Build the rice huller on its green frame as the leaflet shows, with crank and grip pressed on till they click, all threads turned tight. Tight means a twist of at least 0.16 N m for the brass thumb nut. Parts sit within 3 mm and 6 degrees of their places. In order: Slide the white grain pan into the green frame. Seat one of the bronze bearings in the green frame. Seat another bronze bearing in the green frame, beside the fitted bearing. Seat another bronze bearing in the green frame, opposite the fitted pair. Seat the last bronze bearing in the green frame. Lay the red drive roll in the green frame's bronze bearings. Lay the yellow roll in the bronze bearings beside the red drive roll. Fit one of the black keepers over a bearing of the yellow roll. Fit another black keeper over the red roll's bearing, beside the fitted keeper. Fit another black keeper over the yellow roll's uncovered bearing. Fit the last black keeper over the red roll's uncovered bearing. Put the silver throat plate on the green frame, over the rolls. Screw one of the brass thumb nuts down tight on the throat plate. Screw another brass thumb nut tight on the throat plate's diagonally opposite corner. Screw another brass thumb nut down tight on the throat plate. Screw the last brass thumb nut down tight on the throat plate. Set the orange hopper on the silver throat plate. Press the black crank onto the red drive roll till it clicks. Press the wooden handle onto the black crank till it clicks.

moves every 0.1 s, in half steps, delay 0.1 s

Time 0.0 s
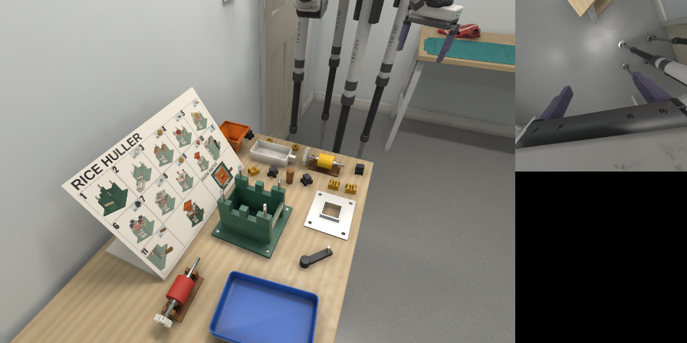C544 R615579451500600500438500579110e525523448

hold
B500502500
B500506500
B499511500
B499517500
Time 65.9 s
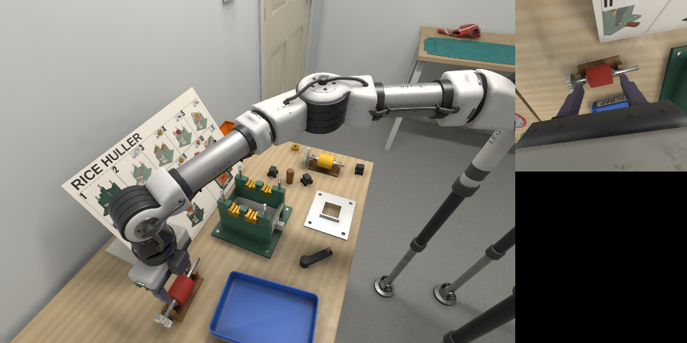C544 R453638311500600500535500594065e527565361

R498530500
R500522500
R500510500
R500504500
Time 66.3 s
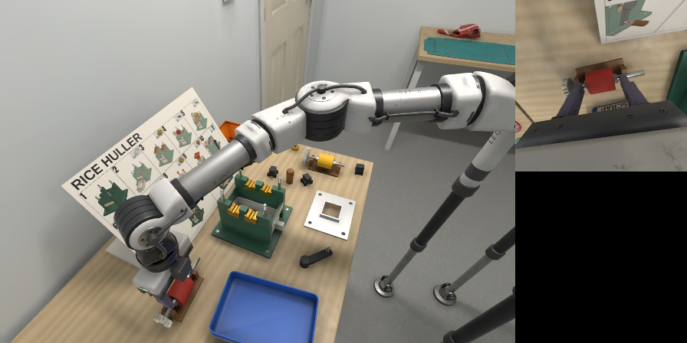C544 R453643311500600500534500594065e527568360

hold
R500500502500500500460
R500500500500500500460
R500500500500500500460
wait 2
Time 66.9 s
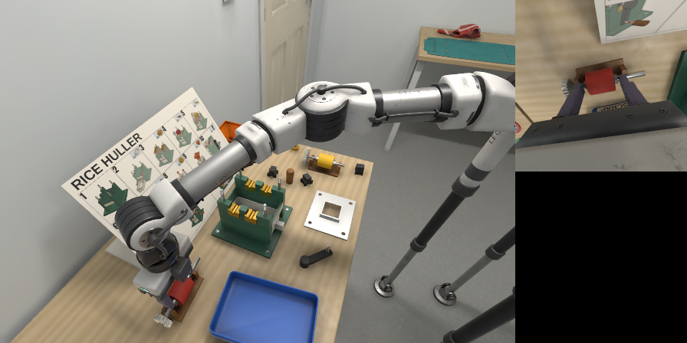C544 R453643311500600500534500594048e527568360

R500500500500500500460
R500500500500500500490
R500500500500500500490
R500500500500500500490
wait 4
R500490500
R500474500
R500446500
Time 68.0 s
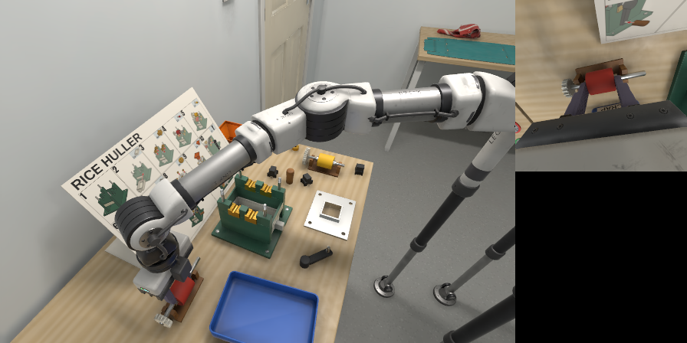C544 R453641311500600500535500594047e527567360

R502424502
R514406515
R527400531500502500500
R548398556500504500500
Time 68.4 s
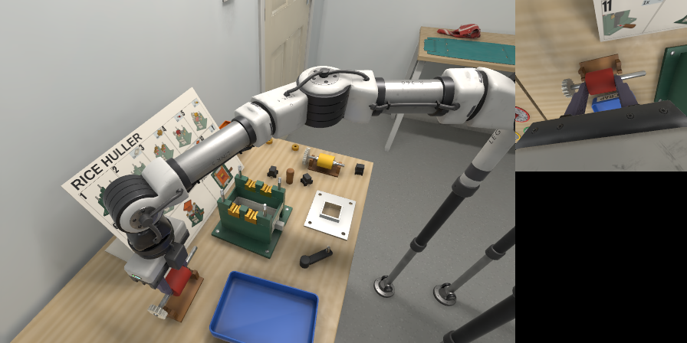C544 R455627313500600500535500594047e528557368

R568402574500504500500
R581416589500504500500
R590436596500504498500
R591462599500504498500
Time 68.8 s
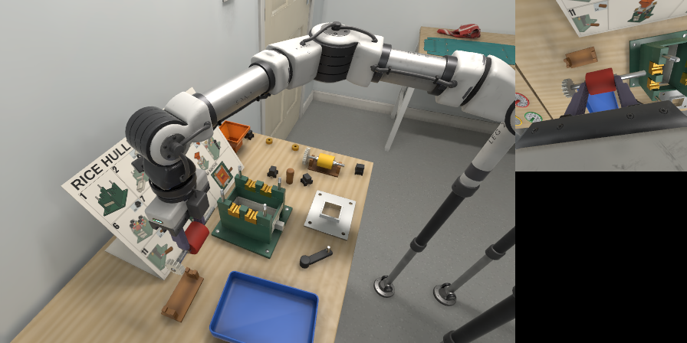C544 R469608328499600500537500593047e537546392

R591482601500504498500
R590496596498506498500
R585502591
R569512574500504500500
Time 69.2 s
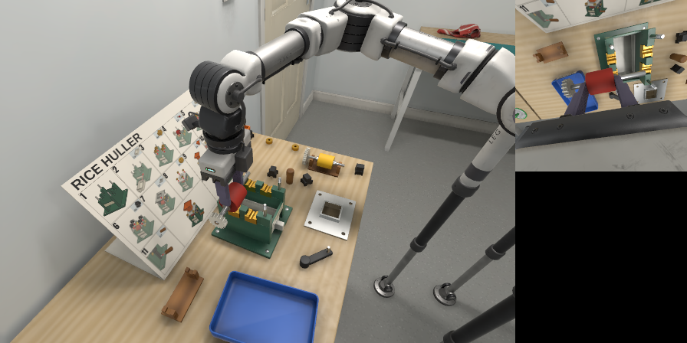C544 R490605350500600500541500591047e554544413

R550528556
R531550532
R514562515
R506554503
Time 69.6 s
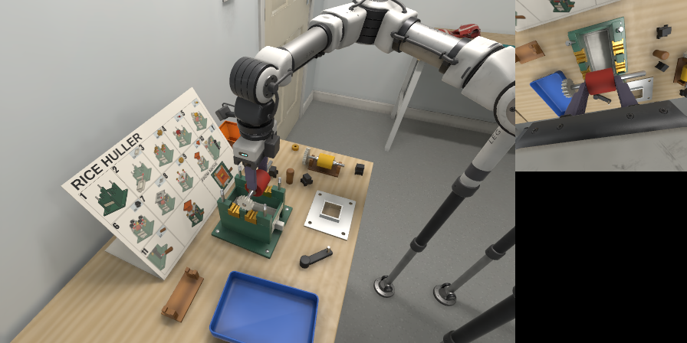C544 R497615358500600500541500591047e561547420

R502536500
R500516498
hold
hold
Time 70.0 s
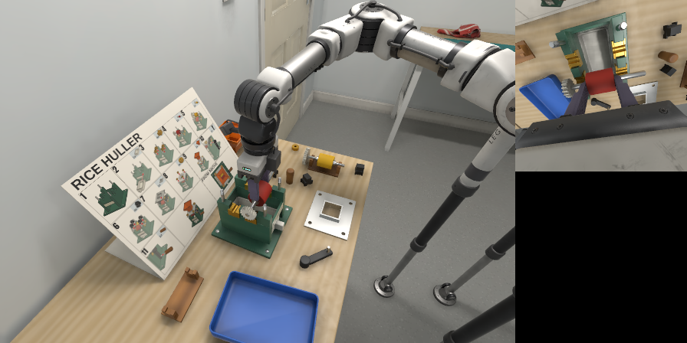C544 R497619358500600500541500591047e561550420

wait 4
R500502500
R500504500
R500510500500502500500
R502514498
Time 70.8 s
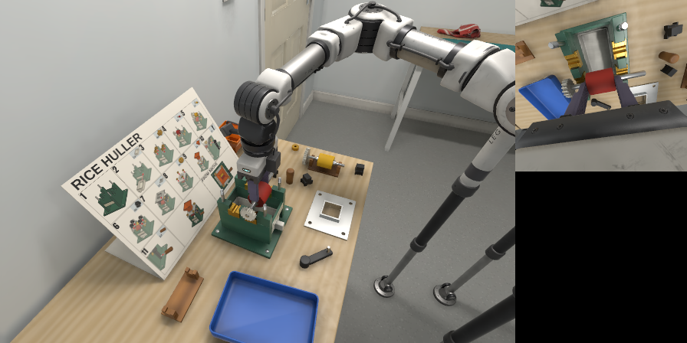C544 R497621358500600500542500591047e561550420

R502520498
R500520498
R500516500
R500510500
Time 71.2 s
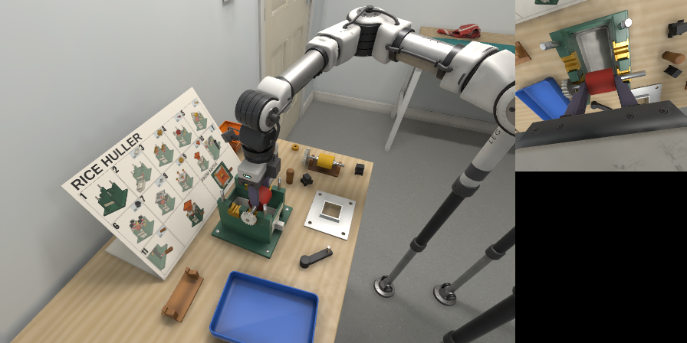C544 R497625358500600500542500591047e560552420

R500504500
hold
hold
R500500500500500498510
R500500500500500500508
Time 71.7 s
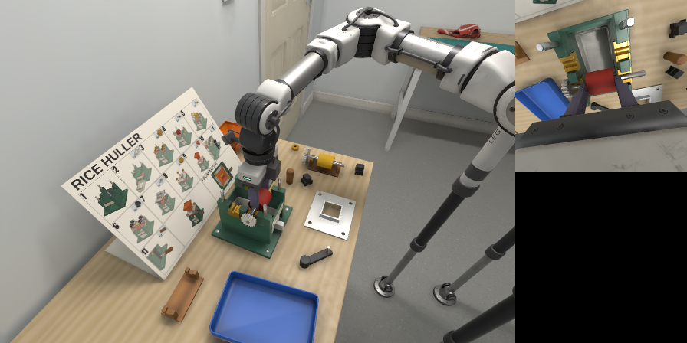C544 R497626358500600500542500591047e560553420

hold
hold
R500494500
R500484500
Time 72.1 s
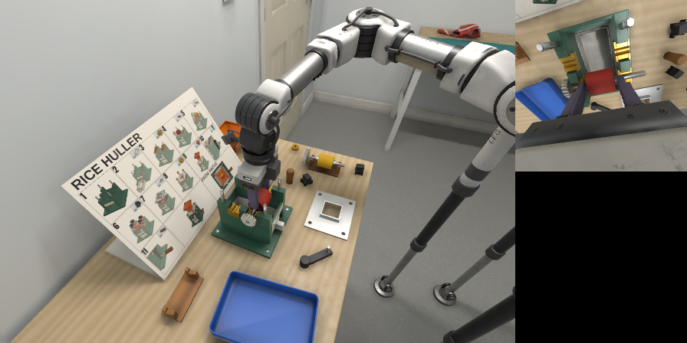C544 R497625358500600500542500591055e560553420

R500470500
R502460502
R502462511500506498500
R507476528500514498500
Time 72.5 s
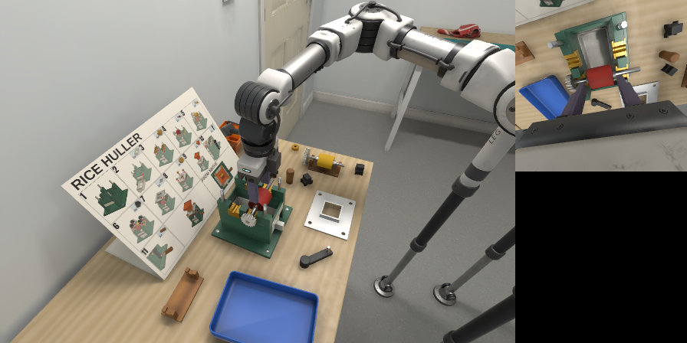C544 R498618359500600500543500590055e561549421

R514492556500528500510
R525498582500544500500
R536500602500556500500
R548500611500564500500
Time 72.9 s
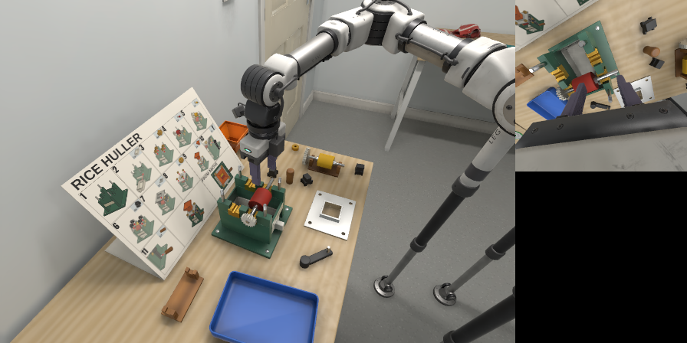C544 R504617377500600500571500570055e573547428

R561500609500570500500
R570500603500570500500
R578502592500570500500
R588506584500570498500e615496526
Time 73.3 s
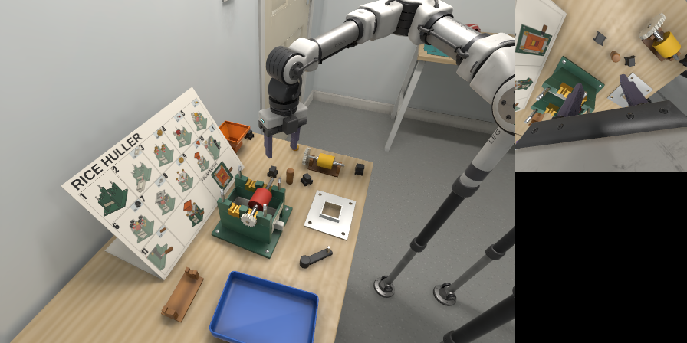C544 R519617397500600500596500527065e596545436

R598520575500570498500
R605542567500570500500
R608560555500566500500
R602572544500558498500
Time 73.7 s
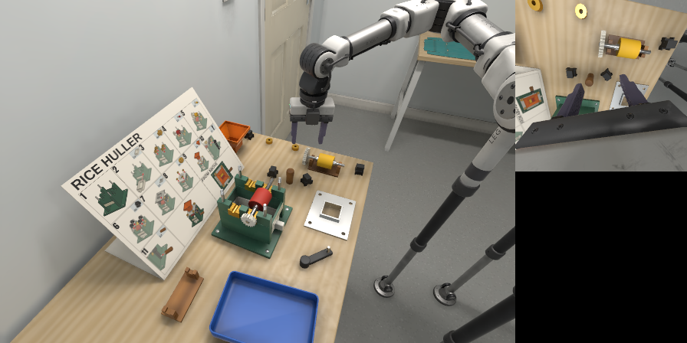C544 R538625409500600500599500484065e621547439

R582566530500546498500
R558548517500532500500
R533526508500516500500
R514510503
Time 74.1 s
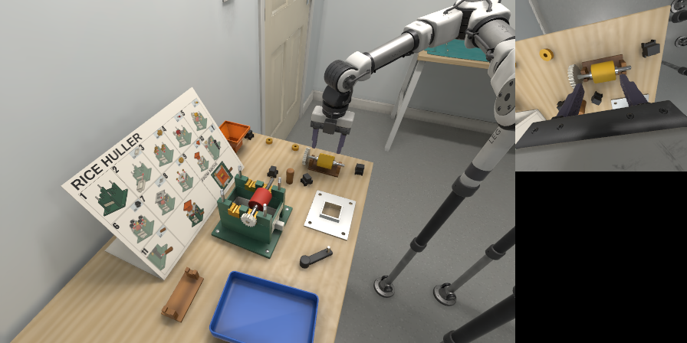C544 R551635413500600500592500460065e634550438

hold
hold
hold
hold
R500506500500502500500
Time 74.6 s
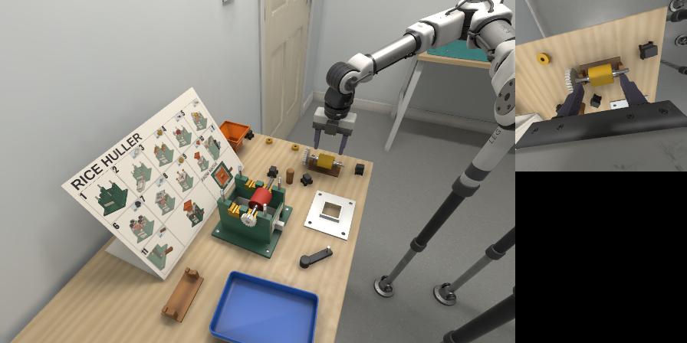C544 R552635413500600500592500460065e634550438

R500516498
R498528498
R498534498
R498530500
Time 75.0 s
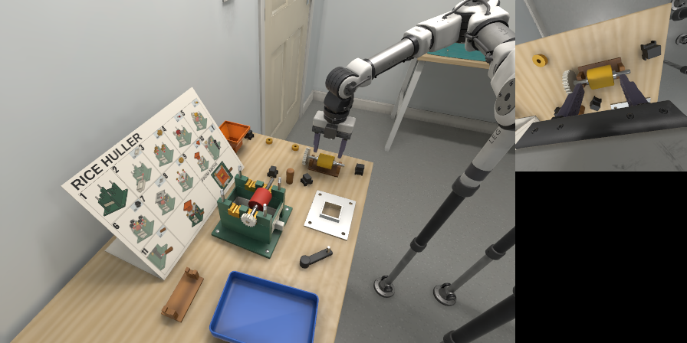C544 R551640413500600500591500459065e633553438

R500522498
R500512500
hold
hold
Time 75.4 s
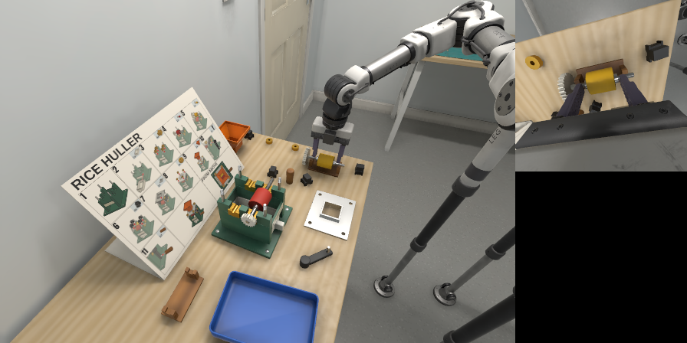C544 R551643413500600500591500459065e632555438

R500500500500500500460
R500500500500500500460
R500500500500500500460
R502500500500500500460
R500500500500500500460
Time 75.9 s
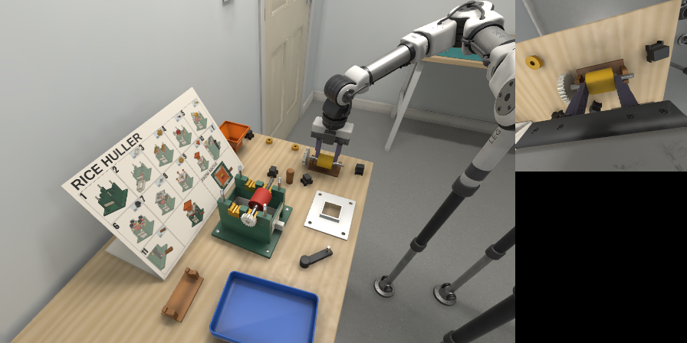C544 R551643413500600500591500459047e632555438

R500500500500500500490
R500500500500500500490
R500500500500500500490
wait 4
R500490500
R500474500
R500446500e511474496
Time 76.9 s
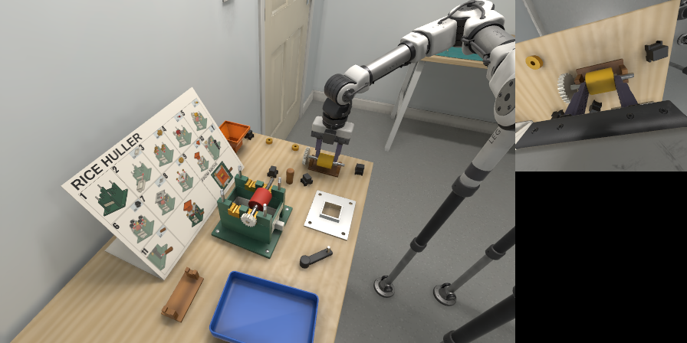C544 R551640413500600500591500459047e632553438

R500422500e514462492
R495406495502496500500e507454493
R484398487500488500500e495450495
R462396473500474500500
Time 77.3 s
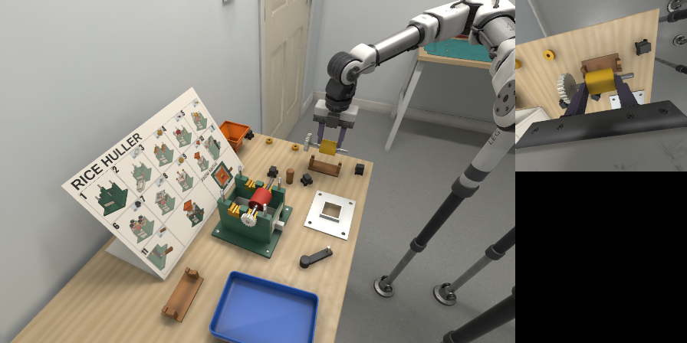C544 R549621411500600500593500464047e634544437

R441400454500460500500
R416410435500444500500
R403422423500432500500
R395446417500426500500
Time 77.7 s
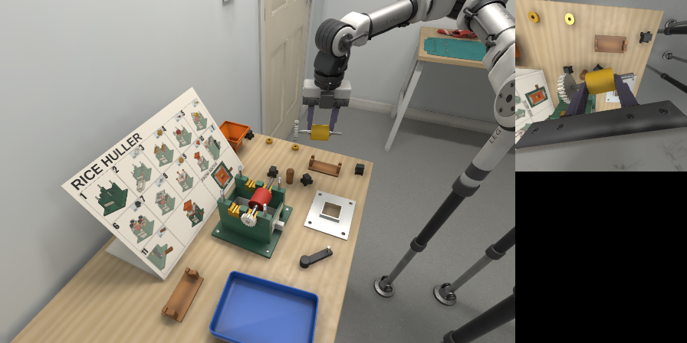C544 R534605400501600500600499499047e615537437

R394468415500426502500
R394486415500426502500
R392496417500426502500
R394500417500426500500
